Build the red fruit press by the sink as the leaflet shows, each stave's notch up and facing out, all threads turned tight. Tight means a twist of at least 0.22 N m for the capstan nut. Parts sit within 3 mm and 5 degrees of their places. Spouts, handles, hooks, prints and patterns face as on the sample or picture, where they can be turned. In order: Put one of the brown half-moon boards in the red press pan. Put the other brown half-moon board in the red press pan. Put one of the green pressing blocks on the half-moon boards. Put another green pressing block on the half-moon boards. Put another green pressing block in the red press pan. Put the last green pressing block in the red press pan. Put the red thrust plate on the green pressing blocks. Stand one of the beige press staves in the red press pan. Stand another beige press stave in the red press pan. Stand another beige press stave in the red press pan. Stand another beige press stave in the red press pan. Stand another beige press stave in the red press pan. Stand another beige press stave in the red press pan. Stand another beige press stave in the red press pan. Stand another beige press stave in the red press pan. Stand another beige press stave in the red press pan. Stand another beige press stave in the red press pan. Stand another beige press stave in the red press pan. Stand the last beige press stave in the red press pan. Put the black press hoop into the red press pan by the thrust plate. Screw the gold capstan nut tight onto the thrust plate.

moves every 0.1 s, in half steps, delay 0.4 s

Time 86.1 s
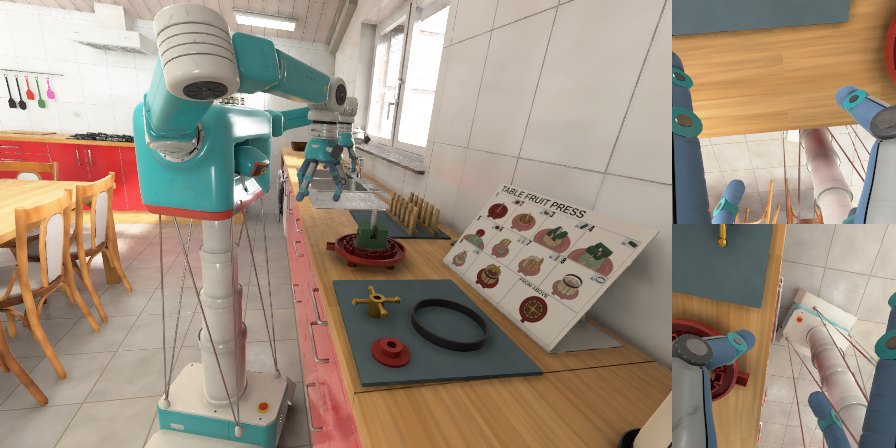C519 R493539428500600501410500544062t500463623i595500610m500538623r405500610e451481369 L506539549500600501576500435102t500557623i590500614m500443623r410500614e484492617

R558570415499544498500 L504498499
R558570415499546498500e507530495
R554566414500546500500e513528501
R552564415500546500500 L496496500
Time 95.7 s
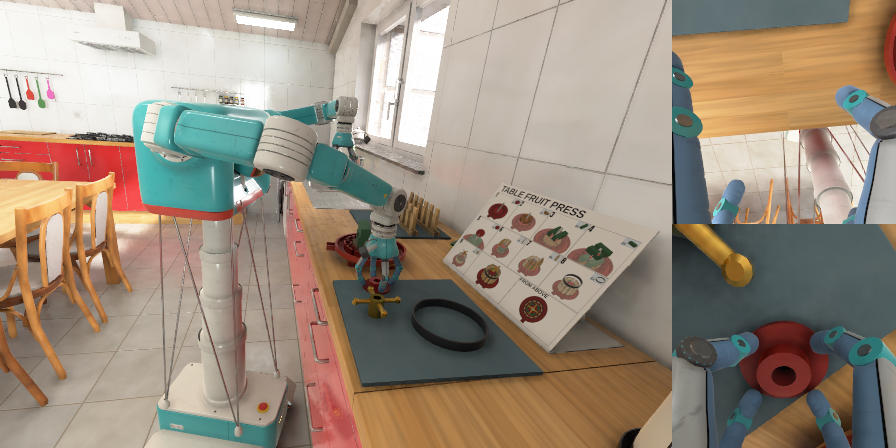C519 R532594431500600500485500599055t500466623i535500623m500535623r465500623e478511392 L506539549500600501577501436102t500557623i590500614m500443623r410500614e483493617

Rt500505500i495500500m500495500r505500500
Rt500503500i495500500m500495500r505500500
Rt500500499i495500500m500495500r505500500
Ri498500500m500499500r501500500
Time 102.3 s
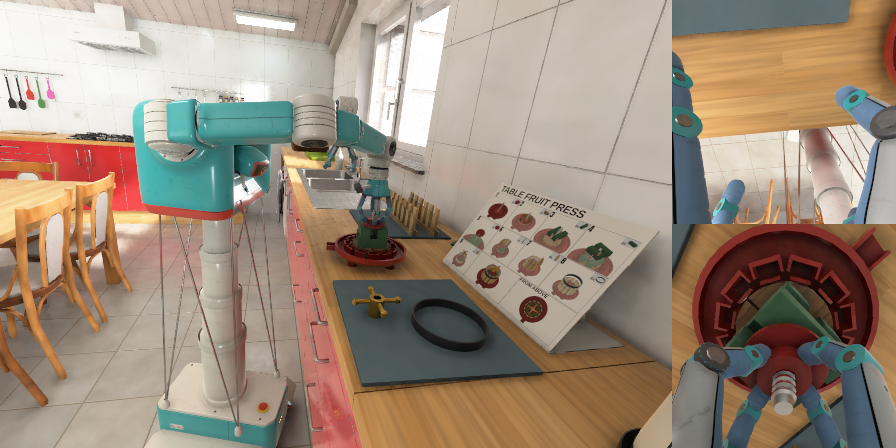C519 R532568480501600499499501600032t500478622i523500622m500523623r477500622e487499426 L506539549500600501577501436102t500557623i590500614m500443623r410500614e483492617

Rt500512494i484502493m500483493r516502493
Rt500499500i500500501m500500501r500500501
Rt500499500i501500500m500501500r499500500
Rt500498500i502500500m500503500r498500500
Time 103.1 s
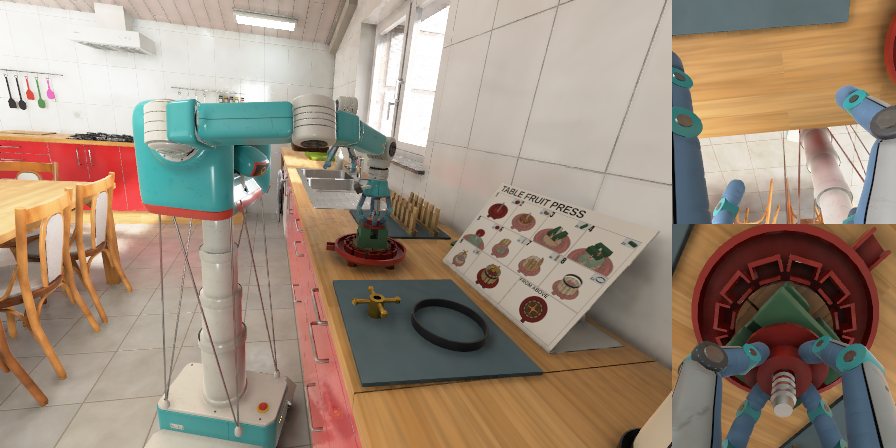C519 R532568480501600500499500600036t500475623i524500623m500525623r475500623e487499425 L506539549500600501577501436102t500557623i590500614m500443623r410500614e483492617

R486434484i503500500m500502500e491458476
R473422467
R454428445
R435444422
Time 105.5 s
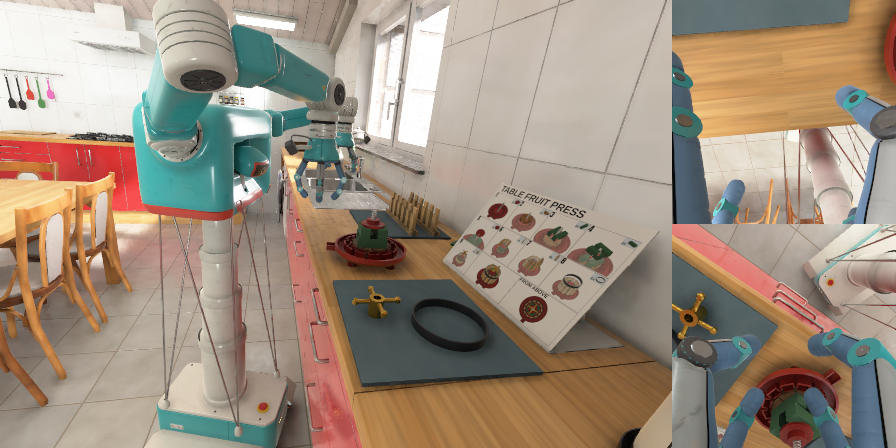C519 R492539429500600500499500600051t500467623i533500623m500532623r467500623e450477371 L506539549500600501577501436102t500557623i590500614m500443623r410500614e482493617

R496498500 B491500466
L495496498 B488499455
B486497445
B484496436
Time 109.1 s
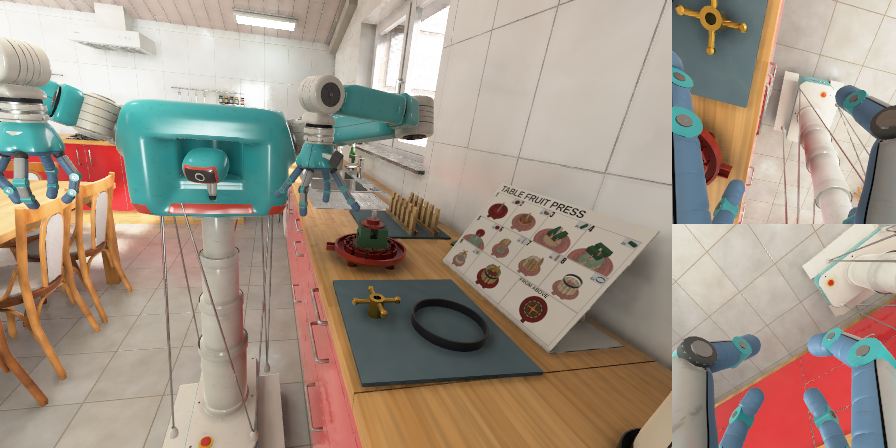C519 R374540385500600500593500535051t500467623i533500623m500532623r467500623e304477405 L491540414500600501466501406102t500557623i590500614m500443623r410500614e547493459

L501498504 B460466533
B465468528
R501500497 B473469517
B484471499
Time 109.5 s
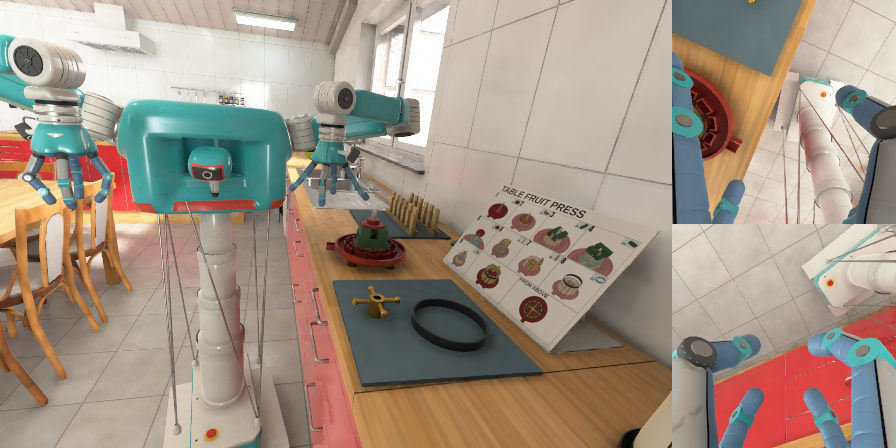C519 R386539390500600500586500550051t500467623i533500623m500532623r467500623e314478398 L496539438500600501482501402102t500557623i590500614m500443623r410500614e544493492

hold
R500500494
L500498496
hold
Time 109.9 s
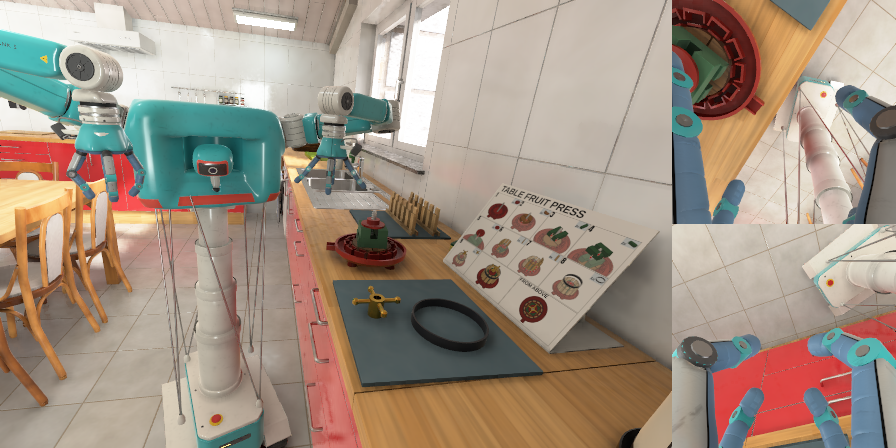C519 R394539401500600500579500561051t500467623i533500623m500532623r467500623e322477398 L497539463500600500495500400102t500557623i590500614m500443623r410500614e537493522

hold
hold
hold
hold
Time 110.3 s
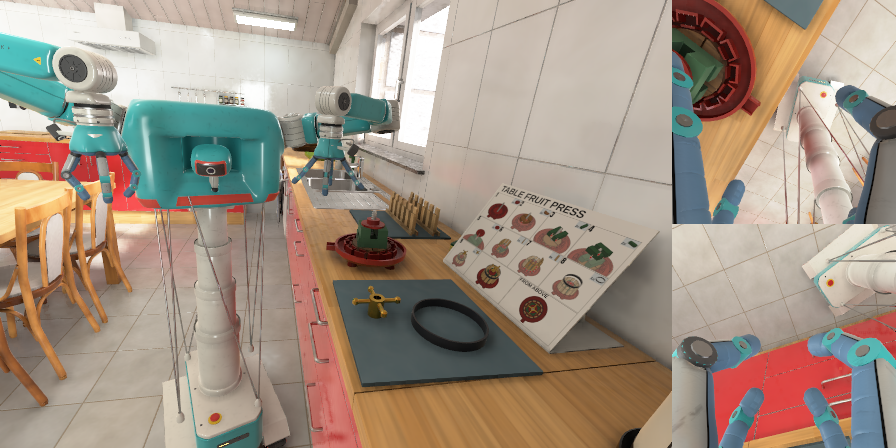C519 R390540401500600500581500559051t500467623i533500623m500532623r467500623e318478401 L495540460500600501493501400102t500557623i590500614m500442623r410500614e537493519

hold
L510498515500494500500t500497500i507500494m500503500r494500495 B500500500
L527502528499486498500t500488500m500511500
L557512549499474498500i506500495m500512500
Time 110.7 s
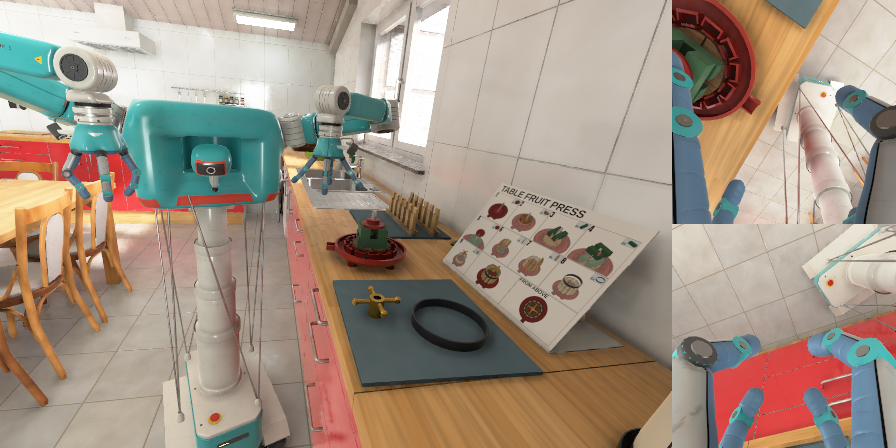C519 R390539401500600500581500559051t500467623i533500623m500532623r467500623e318478401 L495539460500600501493501400102t500557623i590500614m500442623r410500614e537493519

R495496504 L571518572501462497500t500491500m500511500r497500497
R491494510 L579520588500452496500t500496500m500512500
L588524589500446496500t500497500m500512500
L595528589502442495500t500496500m500512500
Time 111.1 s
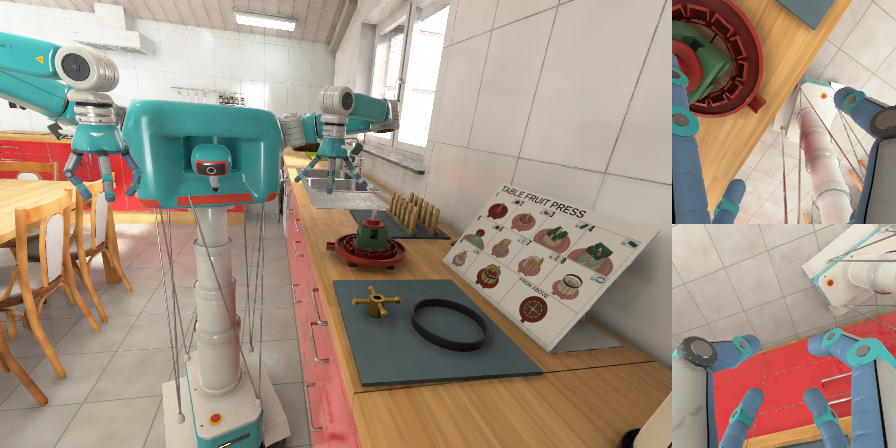C519 R391539400500600500580500560051t500467623i533500623m500532623r467500623e319478400 L499540462501600500498500400095t500554623i593500612m500445623r407500611e538492523

R503500497 L595528591502440495500t500492500m500512500
L591526590502438495500t500488500m500513500
R500496504 L592524594502436495500t500488500m500513500
L593526591504436494500t500488500m500506500
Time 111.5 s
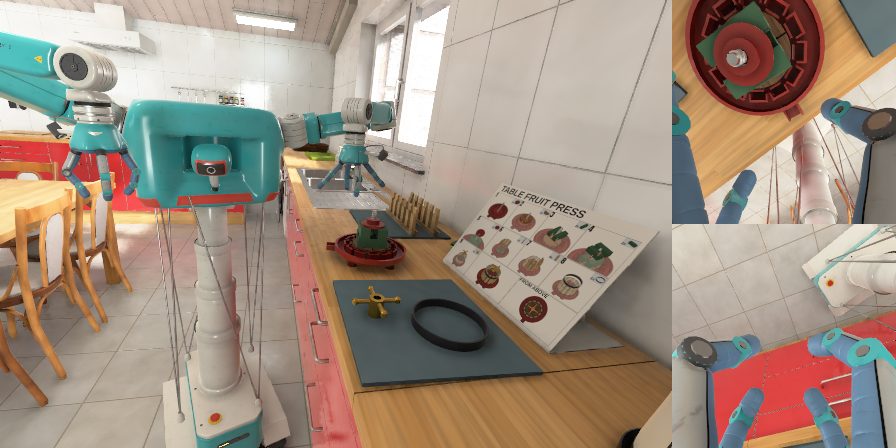C519 R390539402500600500581500559051t500467623i533500623m500532623r467500623e318478401 L515545479503600501530500405072t500545623i596500609m500460623r406500611e538492546

L595528589505436496500t500487500m500506500
L592528587505436496500t500495498m500508497
L593526589505438496500t500497500m500503500
L593526589505440496500t500496499m500505498
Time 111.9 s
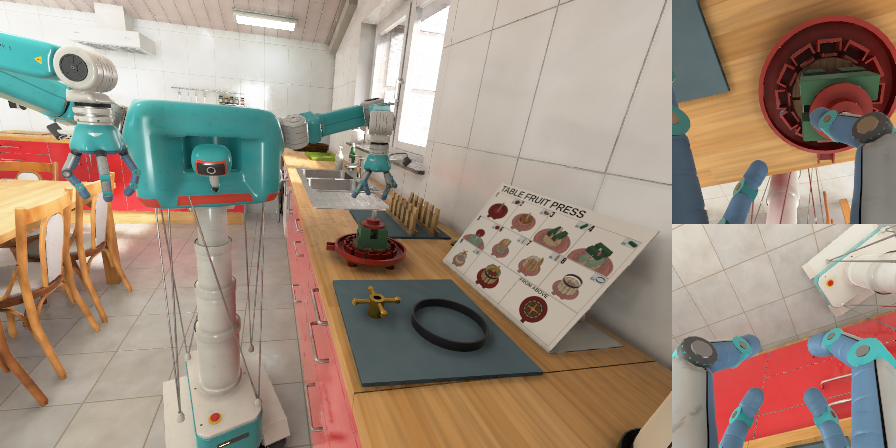C519 R390539402500600500581500559051t500467623i533500623m500532623r467500623e318478401 L536551498504600505570500428046t500533623i596500609m500474624r407500611e532488567

L593526589504444499500t500490497i498500502m500511495r499500499
L589524584504450499500t500499500i500500499m500499500r497500497
L580522577504458499500t500501501m500495502r498500498
L561518561504470499500r498500498
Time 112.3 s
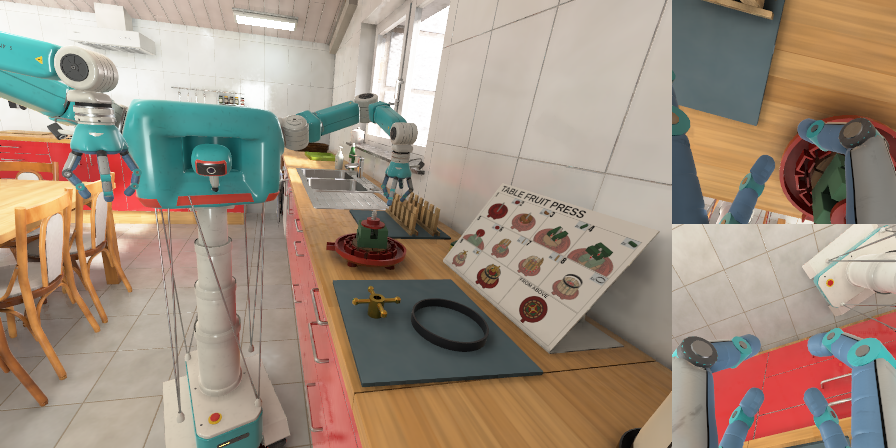C519 R390539402500600500581500559051t500467623i533500623m500532623r467500623e318478401 L556558517503599510595500468029t500524622i596500609m500481622r407500611e526485576

L541510540502480499500i503500497
L520504518i503500497r498500498
Lr498500498
hold
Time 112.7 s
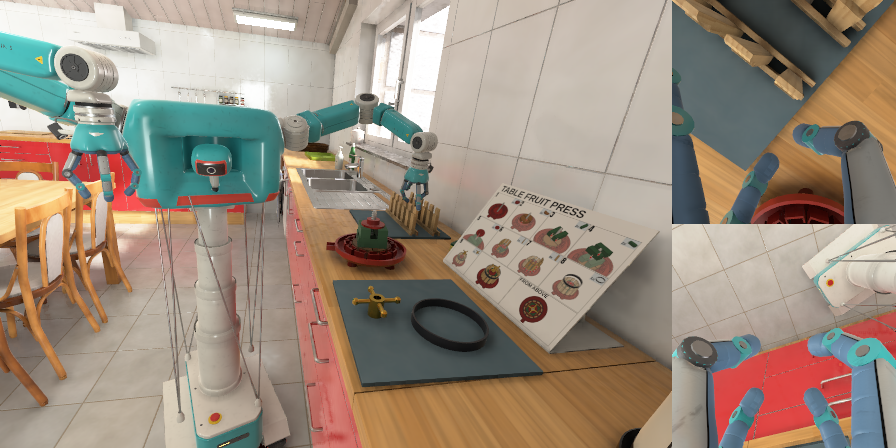C519 R390539402500600500581500559051t500467623i533500623m500532623r467500623e318478401 L575563535499599513600500506023t500520622i594500610m500483622r408500612e527486576

Lr497500497
Rt500499501i500500501m500501501
Rt500488503i511500503m500512503r488500503
Rt500463500i537500500m500537500r463500500
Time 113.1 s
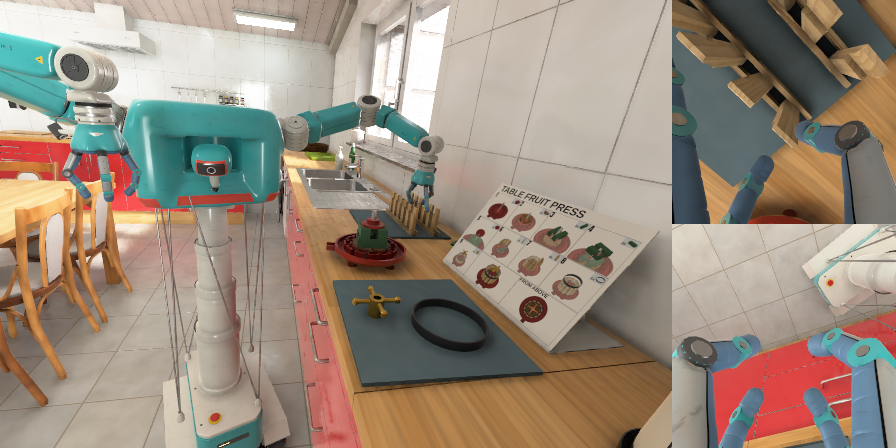C519 R390539402500600500581500559051t500467623i533500623m500532623r467500623e318478401 L581565540498599514599500515028t500521623i593500611m500479623r409500613e528487574

Rt500444488i557500488m500557488r443500488
Rt500444477i560500475m500559475r440500475
Rt500461475i540500476r460500476
Ri521500481m500521481r478500481
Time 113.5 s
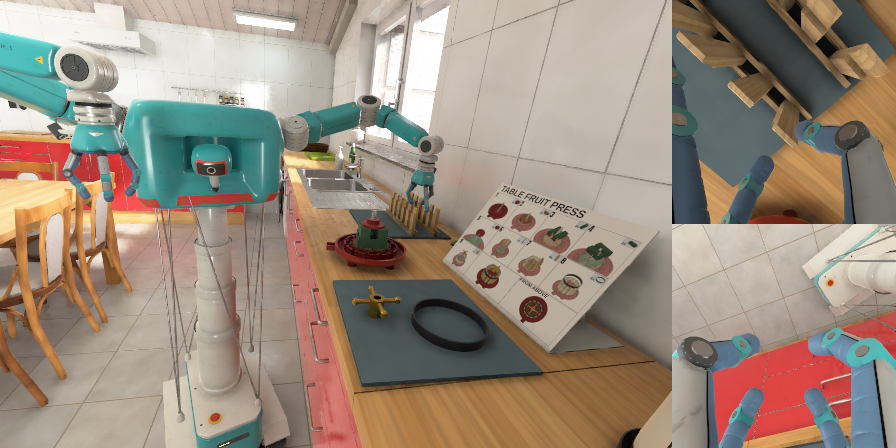C519 R390539402500600500581500559057t500465624i535500624m500535624r466500624e318478401 L581565540498599514599500515028t500521623i593500611m500479623r410500614e528487574

Ri508500491
Rr495500494
Rt500502502i499500501m500499501r503500503 L499500503t500496500i503500497m500504500r494500494
Rt500510508i497500503m500493506 L499510503500498500500t500495500m500505500
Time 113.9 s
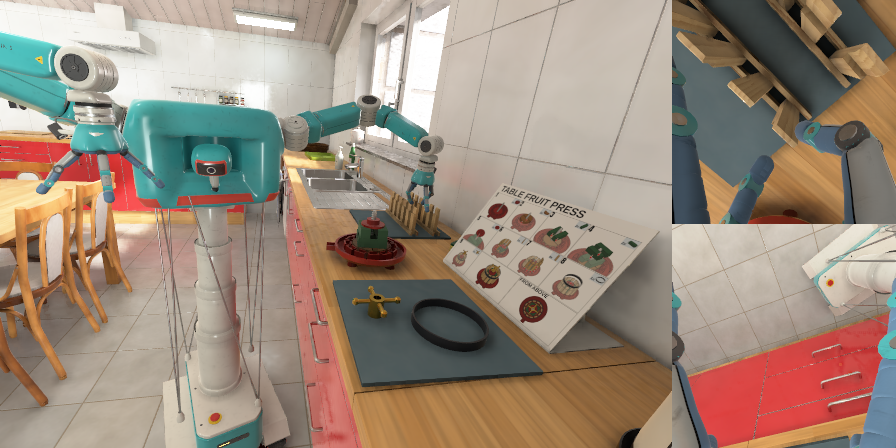C519 R390539402500600500581500559126t500402607i597500608m500597608r402500607e318478401 L581565540498599514599500515028t500521623i593500611m500479623r410500614e528487574

Rr503500503 L496522501t500495500m500505500
Rm500496503r499500499 L496530501t500495500m500506500
Ri499500500m500500499r499500499 L498530501t500495500m500506500
Rt500493493i505500495m500509491r495500495 L498522501t500495500m500506500
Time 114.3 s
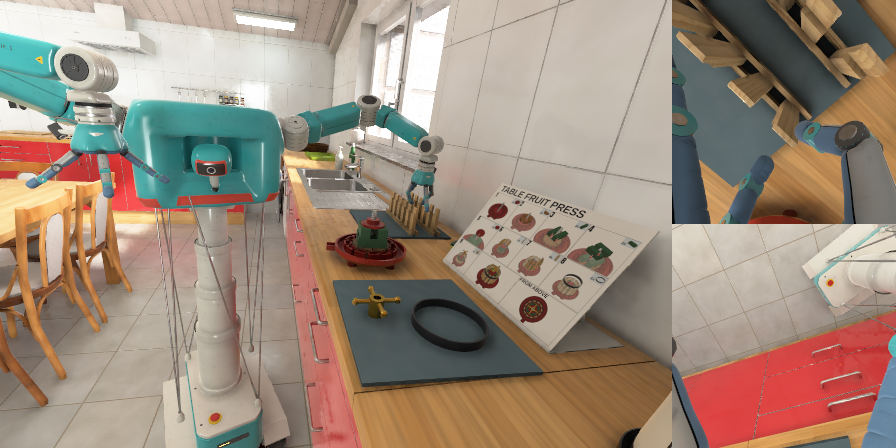C519 R390539402500600500581500559126t500396600i603500602m500602603r397500602e318478401 L581565540498599514599500515027t500520623i593500611m500479623r410500614e528487574

Ri498500501m500502498r503500503 L498512501t500495500m500506500
Rt500500499i504500496m500505495r500500499 L499504503t500495500m500506500
Ri499500500m500500499r501500501 L501500502t500495500m500506499
Ri498500501m500501498r499500498 Lt500497498m500505497
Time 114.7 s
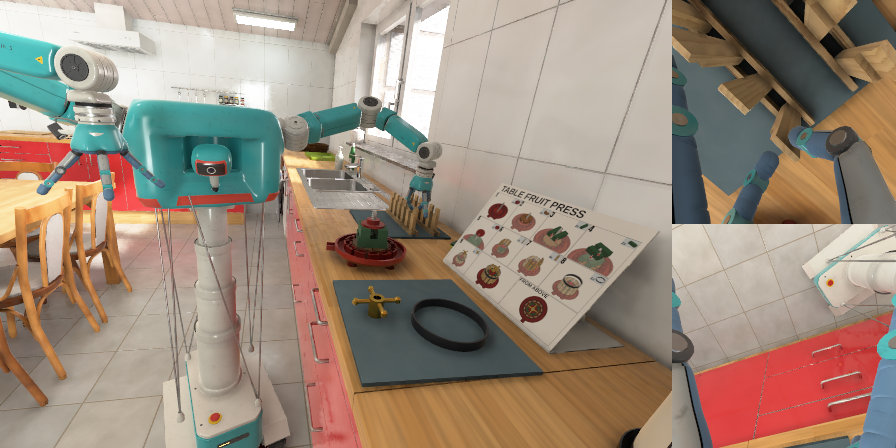C519 R390539402500600500581500559126t500406610i597500608m500592612r402500606e318478401 L580571540498599514599500516014t500514623i593500612m500486624r408500612e529489573

Ri497500502r497500497 Lt500491494i502500499m500514491r498500498
Lt500486490i499500501m500522484r501500500
Rm500505495 L498494501t500484489i496500503m500524483r503500503
Rm500513487r498500498 L498474501i494500505r504500503
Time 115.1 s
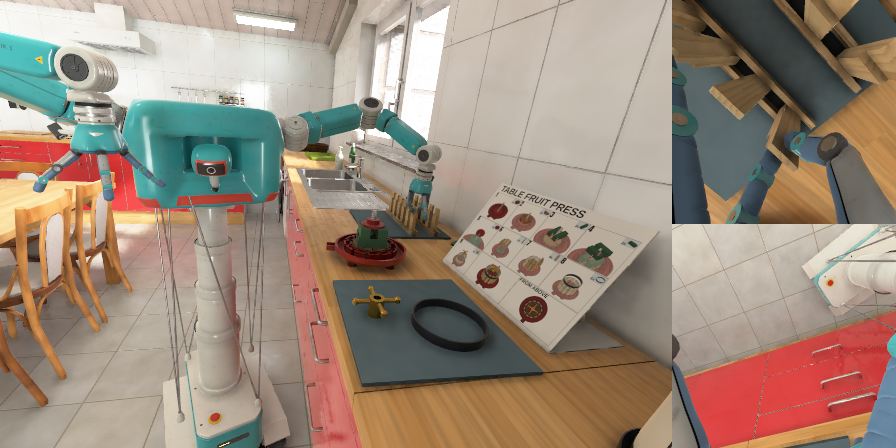C519 R390539402500600500581500559126t500404607i598500607m500594611r403500608e318478401 L580573540498599514599500516005t500509624i593500612m500491624r408500612e529489573

Rr499500499 L497450499499504498500t500485490r503500502
L493434486500522500500i494500504r503500502
Rr501500500 L485432471500546500500i496500502r504500502
L476452451500572500500
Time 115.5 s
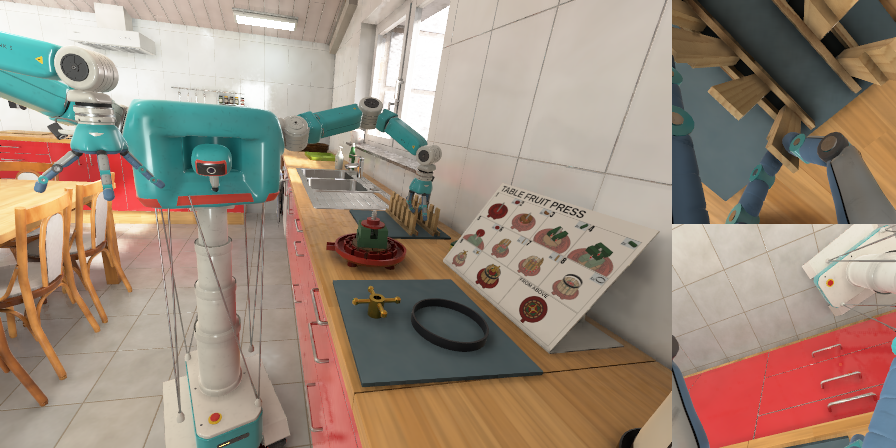C519 R390539402500600500581500559126t500405608i595500609m500592612r402500606e318478401 L580573540498599514599500516002t500508622i592500612m500492623r411500614e529489573

Rr500500499 L466474438501590502500i496500502r504500502
Rt500503502i495500504m500496504r497500497 L464490432501598502500i494500503r505500503
Rt500508506i487500509m500490510r503500503 L468496435500598500500r506500503
Rt500499500i501500500m500497504r498500498 L468498437498600501500i494500503
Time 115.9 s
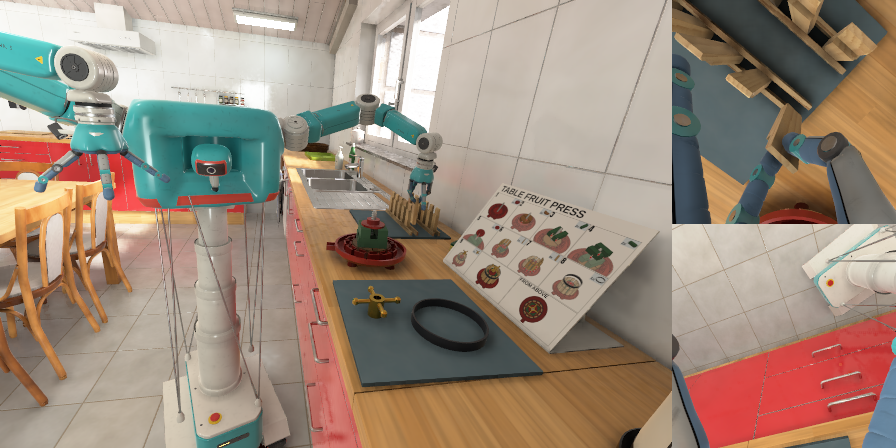C519 R390539402500600500581500559126t500405608i595500609m500604601r401500606e318478401 L579561537501599514600500499002t500508622i585500617m500492623r415500617e527486575

Rt500497498i504500497m500499501r497500497 L468498442499598503500
Rm500505495r496500496 L470498441501600502500i497500502r503500501
Ri503500497m500504496r496500496 L470498443500600500500
Rm500503497 L470498443498600501500
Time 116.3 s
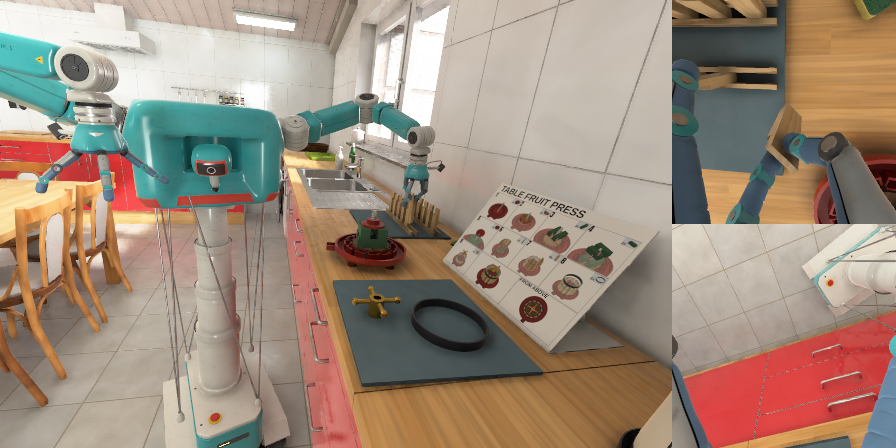C519 R390539402500600500581500559126t500408610i591500612m500599606r404500608e318478401 L572558523510599511576500435002t500508622i580500620m500492623r420500620e527485575

Rm500504496 L471498445501598502500
Rm500505494 L470498443501598502500
Rt500498498m500504495r495500494 L470498441500600500500
Rt500504502i491500506m500497503r501500501 L469498439500600500500e517512470
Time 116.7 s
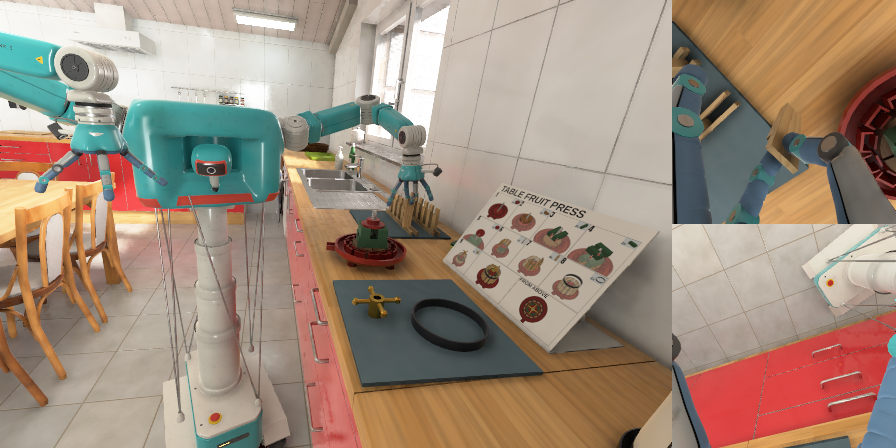C519 R390539402500600500581500559126t500405608i594500610m500598607r403500608e318478401 L565558510514599502512500401002t500508622i576500622m500492623r424500622e528486573

Rt500509506i483500511m500489509r509500507 L468496435501600502500e518508463
Rt500514509i477500513m500485513r514500512 L469496433499598503500
Rt500497498i507500495m500504496r497500496 L468502435500592500500
L477514455500572500500
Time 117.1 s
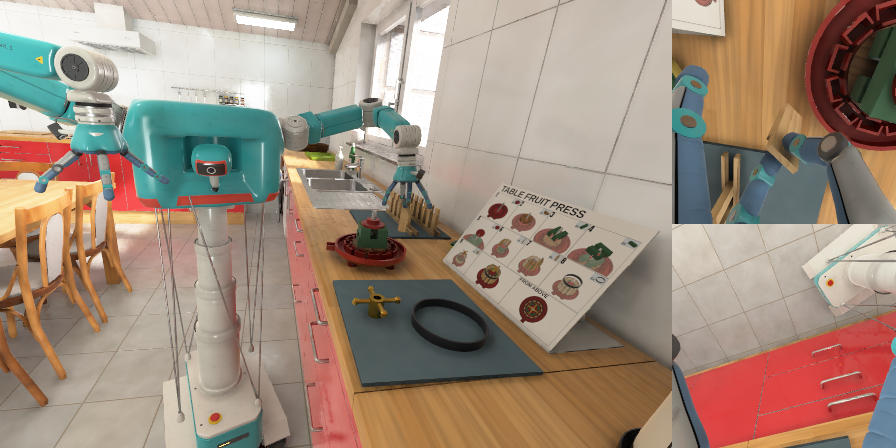C519 R390539402500600500581500559126t500405608i595500609m500601604r401500606e318478401 L559558497512599492443500418002t500508622i576500622m500492623r425500622e531489569

Rm500509492r492500493 L487520477500548500500
Rm500502497r499500498 L495514491500526500500
Rm500499500
Rm500497502
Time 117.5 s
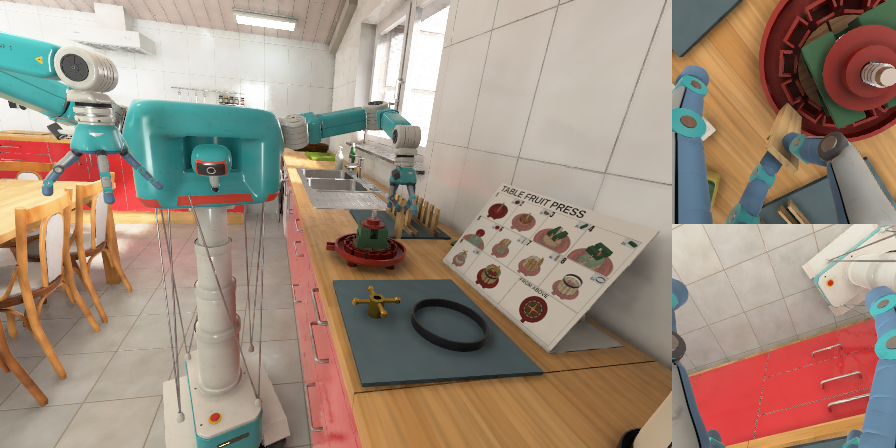C519 R390539401500600500581500559126t500414614i579500619m500589614r411500615e318478401 L552558483503599486403500476002t500508622i576500622m500492623r425500622e535492560

L499498503
hold
L494500502497496499500
L491500503497494497500
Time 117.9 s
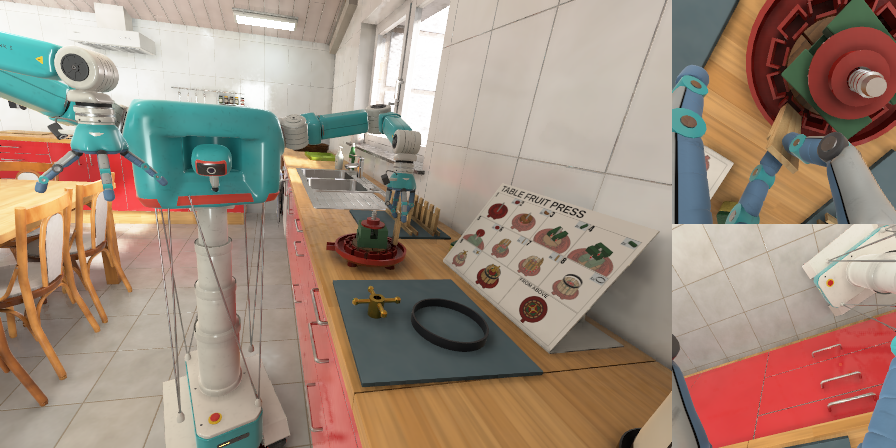C519 R390539402500600500581500559126t500406608i595500609m500597607r405500609e318478401 L550562480500599486400500499002t500508622i576500622m500492623r425500622e537494557

L492504503
L497506503
L499510503
L500510500
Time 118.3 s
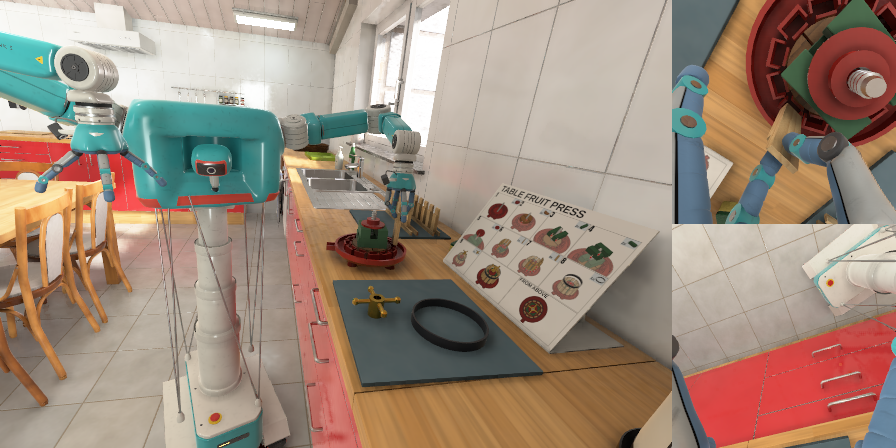C519 R390539401500600500581500559126t500405608i595500609m500595609r407500610e318478401 L550562480501599486400500498002t500508622i576500622m500492623r425500622e537494558

L500508500
L501508502
L499510503
L498510501
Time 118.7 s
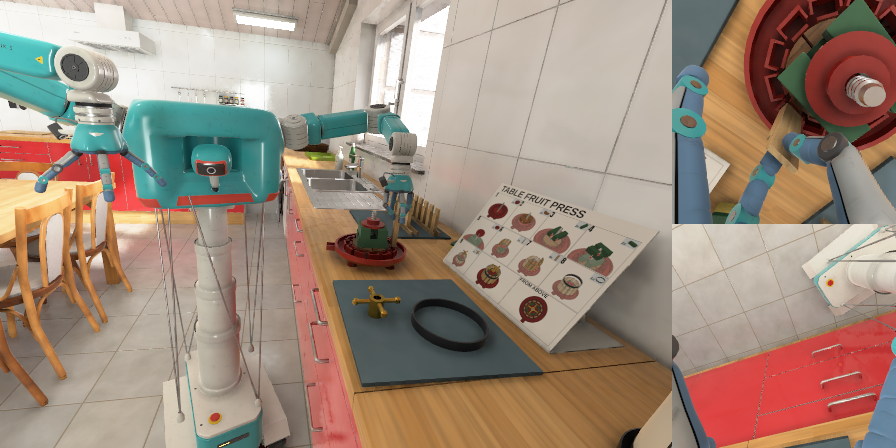C519 R390539401500600500581500559126t500405608i595500609m500595609r407500610e318478401 L549564480502599485400501496002t500508622i576500622m500492623r425500622e537494558

L498508501
L500508500
L499508503
L499504503
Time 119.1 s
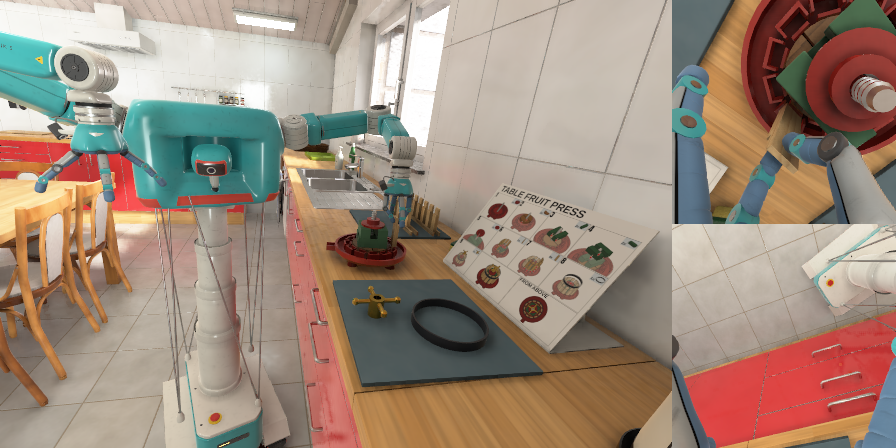C519 R390539402500600500581500559126t500405608i595500609m500595609r407500610e318478401 L549566480502599485400502496002t500508622i576500622m500492623r425500622e537495558

hold
hold
Lt500490494m500516490
L501500502t500498499m500504498
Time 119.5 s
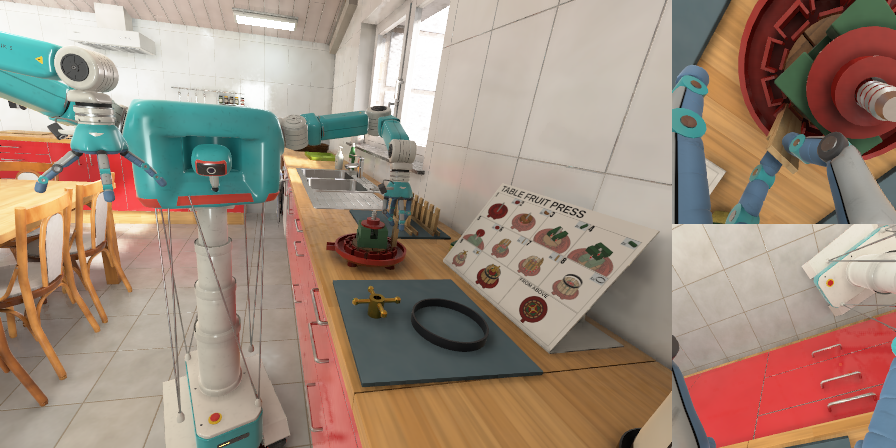C519 R390539402500600500581500559126t500405608i595500609m500595609r407500610e318478401 L549568480502599485400501496002t500507622i576500622m500492623r425500622e537496557

Lt500501500m500499500
Lt500502500m500498500
L498496501t500503500m500497500
L498490501t500505500i503500499m500494500r497500499
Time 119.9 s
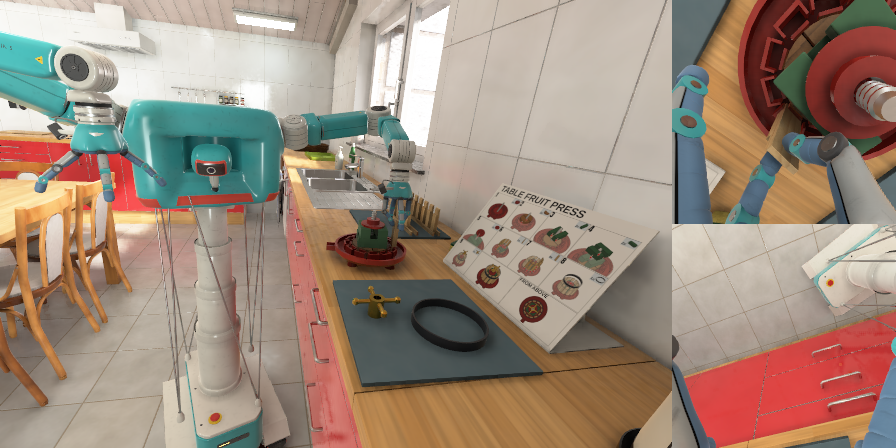C519 R390539402500600500581500559126t500405608i595500609m500595609r407500610e318478401 L549568480502599485400502496002t500508622i576500622m500492623r425500622e537496557

L498470501t500511500i511500494m500489500r490500495
L501448502t500509500i511500493m500491500r488500494
L501426502i514500490r489500493
L504416505499494498500i511500492r489500492
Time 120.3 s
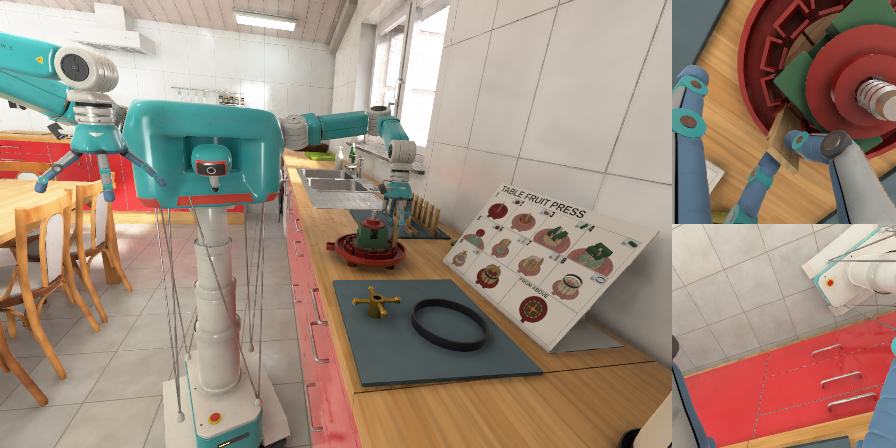C519 R390539401500600500581500559126t500405608i595500609m500595609r407500610e318478401 L549569480502599485400501496007t500510623i576500622m500490623r425500622e537496557

L517426523500470500500i509500493r491500493
L534448545500442500500i505500496r492500494
L548474561500418500500t500500501
L556496571500406500500i502500498
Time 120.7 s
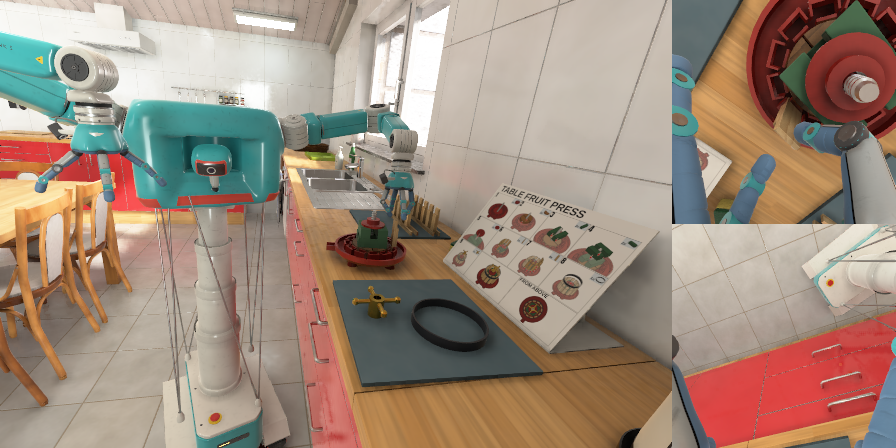C519 R390539402500600500581500559126t500405608i595500609m500595609r407500610e318478401 L549559480502599485400502496026t500520623i586500616m500481623r414500617e536493559

L559506572500402500500i501500499
L555506567500402500500
L552506566500400500500
L551506564499400498500
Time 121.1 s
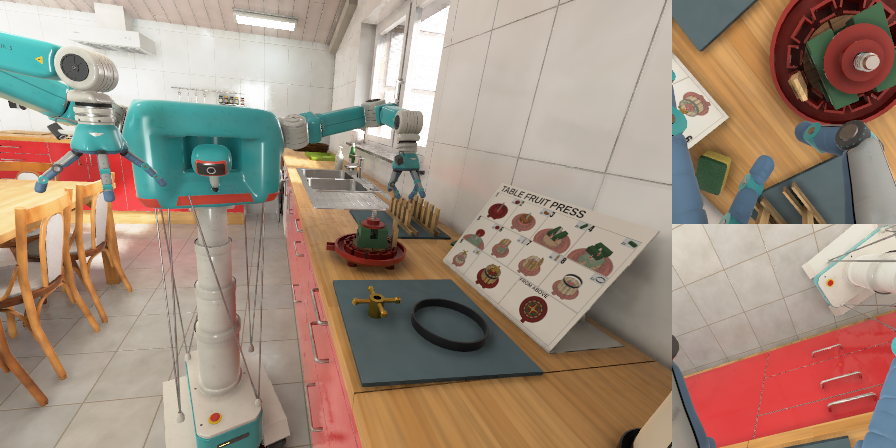C519 R390539402500600500581500559126t500405608i595500609m500595609r407500610e318478401 L556548488508599487409502459028t500521623i595500610m500480623r404500609e533489565

L551504562499402498500
L550504560500402500500
L550504560500400500500
L550506560499402498500
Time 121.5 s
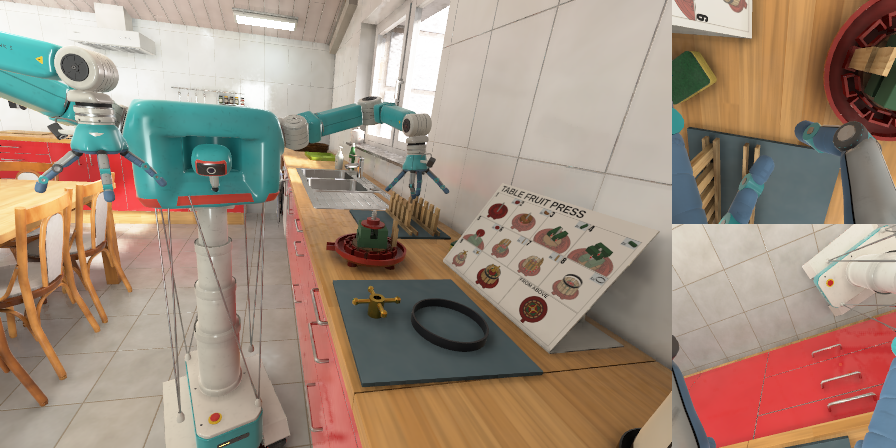C519 R390539402500600500581500559126t500405608i595500609m500595609r407500610e318478401 L568550503514599495459501409028t500521624i596500609m500479623r404500608e530487571

L551506564499402498500
L552504566499402498500
L555504567499400498500
L557508568500402500500
